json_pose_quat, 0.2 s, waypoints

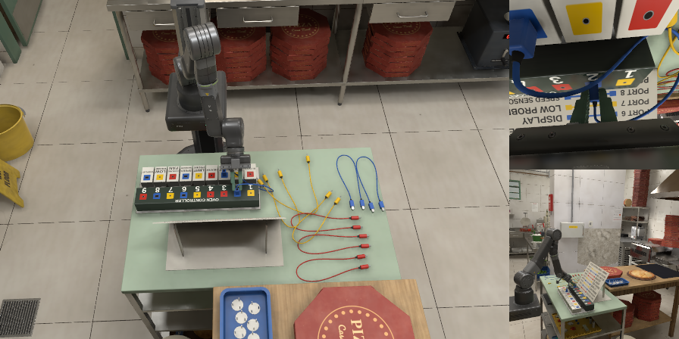R 534 176 88, 71 1 -70, -1 100 1, 14. Base. Camera 1491 225 1536, -58 1 -81, 3 100 -1
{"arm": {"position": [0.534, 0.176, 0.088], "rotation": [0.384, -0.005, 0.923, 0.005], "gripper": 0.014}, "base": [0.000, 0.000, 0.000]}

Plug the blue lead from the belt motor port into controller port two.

{"arm": {"position": [0.536, 0.176, 0.088], "rotation": [0.386, -0.004, 0.922, 0.008], "gripper": 0.025}}
